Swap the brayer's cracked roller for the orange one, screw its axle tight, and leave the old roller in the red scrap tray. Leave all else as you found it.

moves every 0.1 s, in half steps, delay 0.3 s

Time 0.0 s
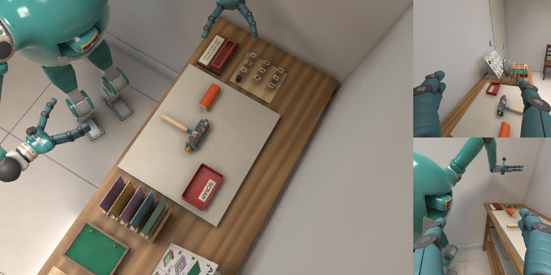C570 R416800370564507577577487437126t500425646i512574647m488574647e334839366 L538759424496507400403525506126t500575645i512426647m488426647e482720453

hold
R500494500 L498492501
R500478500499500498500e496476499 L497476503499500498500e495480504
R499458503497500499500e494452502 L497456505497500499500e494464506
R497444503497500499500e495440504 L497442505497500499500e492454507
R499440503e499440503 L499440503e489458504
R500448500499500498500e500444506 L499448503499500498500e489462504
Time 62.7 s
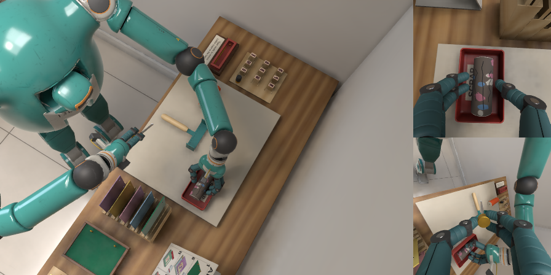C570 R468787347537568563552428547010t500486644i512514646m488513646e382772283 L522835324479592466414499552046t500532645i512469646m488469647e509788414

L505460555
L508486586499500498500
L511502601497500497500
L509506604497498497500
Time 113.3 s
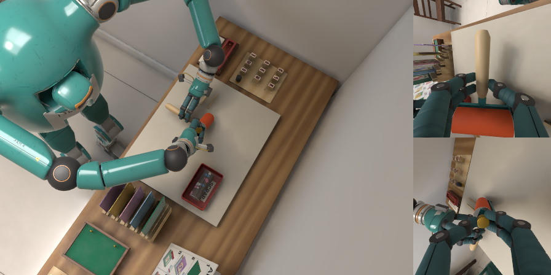C570 R517819367531571564478571433011t500485644i512512645m488514646e425773317 L508833385464568436535573558015t500517645i512484646m488485646e502784492

R500498500521546542500t500504499i500497499m500496499
R498500501507518517500t500499500i500501500m500501500
Rt500498500i500502500m500502500
R500500500500500500500t500497500i500503500m500503500
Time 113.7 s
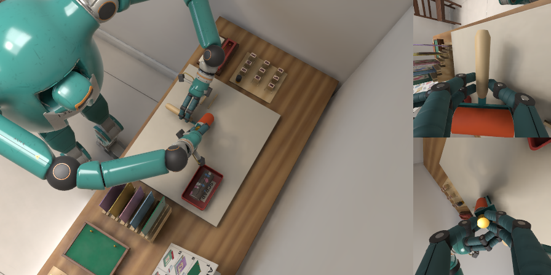C570 R517819367532571563426560470011t500485644i512512645m488514646e425771317 L508833385464568436535573558015t500517645i512484646m488485646e502784492

Rt500496500i500504500m500504500
Rt500493500i500510500m500508500
Rt500495501m500506500
Ri500506501
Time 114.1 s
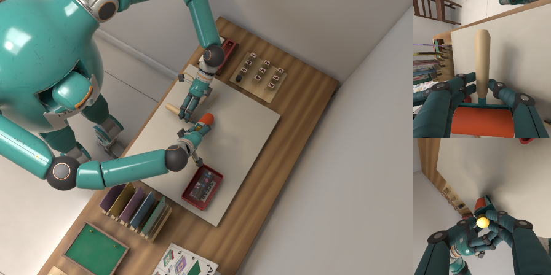C570 R517819367532571563423558474017t500481645i512515646m488517647e425770317 L508833385464568436535573558015t500517645i512484646m488485646e502784492

R498500501499494496500
R498500501487470473500t500499500m500501500
R500500500473442448500
R499500498465428435500
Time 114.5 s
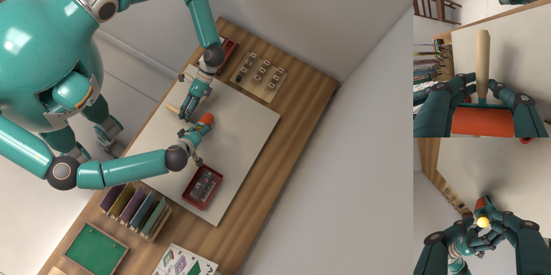C570 R517819367531571563423558473030t500476646i512523646m488523647e426771317 L508833385464568436535573558015t500517645i512484646m488485646e502784492

R500500500465426435500
R500500500467426435500
R500500500467426433500e500506500
R500500500467426433500
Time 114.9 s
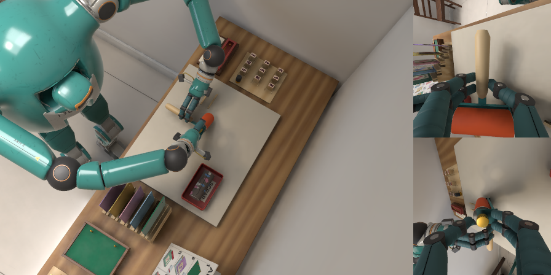C570 R517819367532571563469571437031t500475646i512524647m488524647e425773317 L508833385464568436535573558015t500517645i512484646m488485646e502784492

R500500500467426433500
R500502500465426435500
R500500500465426435500
R500500500467426435500
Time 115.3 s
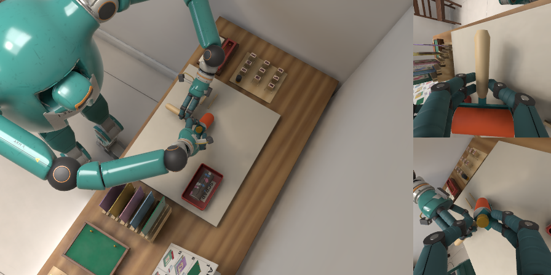C570 R517819367532570564549545425032t500475646i512524647m488524647e425775317 L508833385464568436535573558015t500517645i512484646m488485646e502784492

R500502500467426433500
R500498500465426433500e499502498
R500498500465426433500
R500500500467426435500
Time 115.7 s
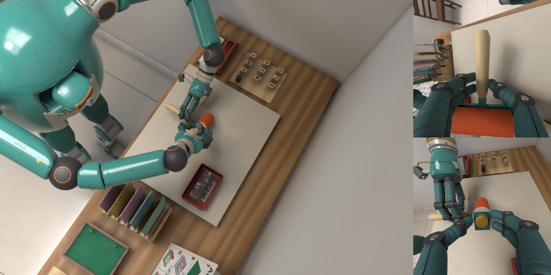C570 R517819367532570564589500455032t500475646i512524647m488524647e425777318 L508833385464568436535573558015t500517645i512484646m488485646e502784492

R498500501467424435500
R500500500465426433500
R500500500465426433500
R500500500465426435500e501498502
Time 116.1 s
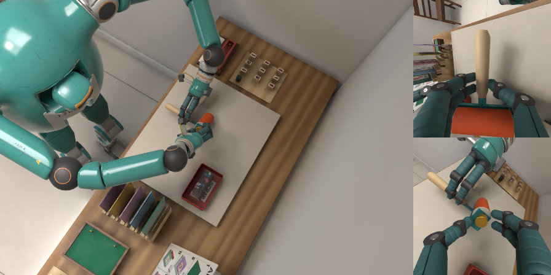C570 R517819367532570564586450513032t500475646i512524647m488524647e425778318 L508833385464568436535573558015t500517645i512484646m488485646e502784492

R500500500467426435500
R500500500467426433500
R499502503467426435500t500504500i500496500m500496500
R501498502465426435500t500508500i500492500m500492500
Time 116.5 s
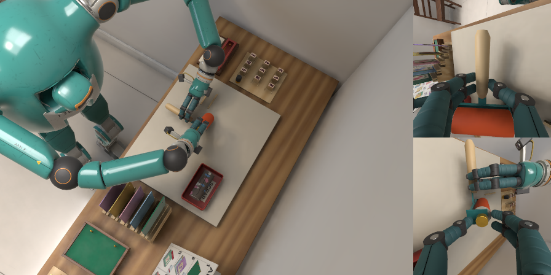C570 R517819367532571563532429563032t500475646i512524647m488524647e425779319 L508833385464568436535573558015t500517645i512484646m488485646e502784492

R500500500465426433500t500508497i500494498m500494498
R499500498467424433500t500503500i500497500m500497500
R499500498468430439500i500495500m500496500e500498500
R500500500480458462500t500497501i500497501m500497501
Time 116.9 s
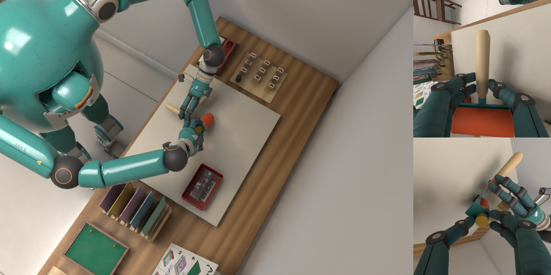C570 R517819367532570563451455575020t500481645i512518646m488518646e425781320 L508833385464568436535573558015t500517645i512484646m488485646e502784492

Ri500496500m500496500
R498502501499498498500t500510497i500494498m500494498
R500502500504506505500t500521492i500487495m500487495
R499500498515532529500t500528486i500481491m500481491
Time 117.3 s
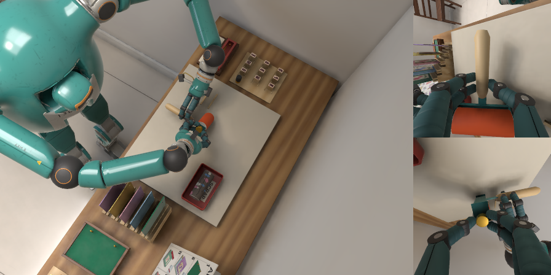C570 R517819367532571564420484558018t500480645i512515647m488515647e425781320 L508833385464568436535573558015t500517645i512484646m488485646e502784492

R500500500527560554500t500524488m500482492
R500500500533574567500t500521490i500482492
R500500500534578569500t500519491i500484493m500484493
R500500500534578569500t500519492e498492492
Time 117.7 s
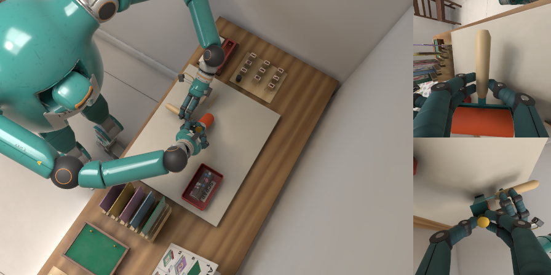C570 R517819367531570564440462571011t500485644i512513646m488513646e425781320 L508833385464568436535573558015t500517645i512484646m488485646e502784492

R500498500536578568500t500518492i500485494m500485494
R500498500536578568500
R500498500536578568500t500517492i500486494m500486494
R500498500534578569500t500517493m500487495
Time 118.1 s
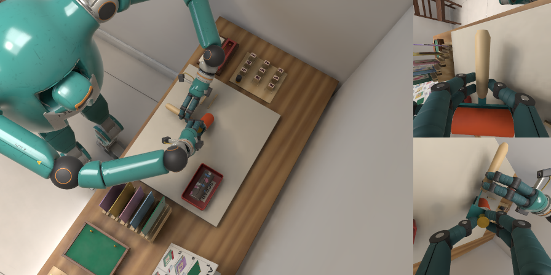C570 R517819367531570564513430571011t500485645i512513646m488513646e425780319 L508833385464568436535573558015t500517645i512484646m488485646e502784492

R499500498534578569500i500487495e501488496
R499500498536578568500t500516493
R499500498536578568500i500488495m500488495
R499500498536578568500t500516493 Lm500522489
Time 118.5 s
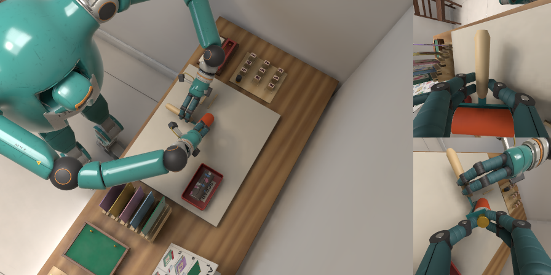C570 R517819367532571563578442526011t500484645i512512646m488513646e425779318 L508833385464568436535573558015t500517645i512484646m488485646e502784492

R502498499536578568500i500489496m500489496
R502498499536576568500t500515494e501486497
R500500500534576569500
R499500498534578569500
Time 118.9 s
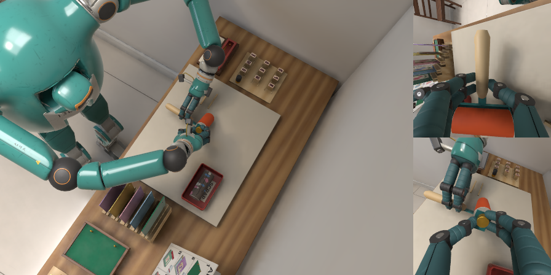C570 R517819367532570563594483471011t500484645i512512646m488513646e425778318 L508833385464568436535573558015t500517645i512484646m488485646e502784492

R500500500536578568500
R500500500536578568500t500514494i500490496m500490496
R499500498536578570500t500512496i500492497m500491497
R500500500536578570500t500510496i500494498m500493497e502484499
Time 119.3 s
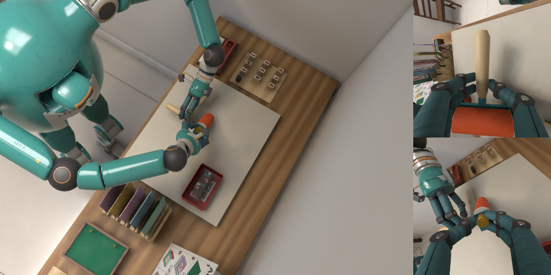C570 R517819367532570564550545426011t500484645i512512646m488513646e425776317 L508833385464568436535573558015t500517645i512484646m488485646e502784491

R500498500533572565500t500511495m500490496
R500498500519544540500m500488495
R498502501507516515500t500511496m500486495
Rt500512496m500484494
